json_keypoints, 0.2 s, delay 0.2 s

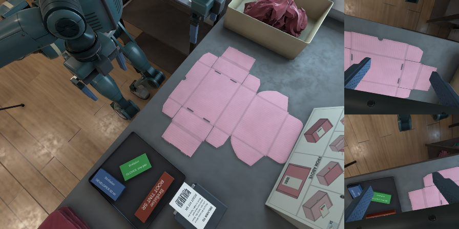R 362 -206 230, 0 0 -100, 0 100 0, 110. L 462 134 207, 0 0 -100, 0 100 0, 110. Base. Camera 672 -306 652, -23 27 -93, 80 60 -3
{"right": {"points": [362.2, -205.6, 349.7, 362.2, -270.6, 229.7, 362.1, -140.6, 229.6]}, "left": {"points": [462.0, 133.7, 326.7, 461.9, 198.7, 206.7, 461.9, 68.7, 206.7]}, "base": [0.0, 0.0, 0.000]}

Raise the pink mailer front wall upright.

{"right": {"points": [362.0, -205.7, 349.7, 362.0, -270.8, 229.7, 361.9, -140.8, 229.7]}, "left": {"points": [461.7, 133.6, 326.8, 461.7, 198.6, 206.8, 461.7, 68.6, 206.8]}, "base": [11.5, 15.2, -0.012]}
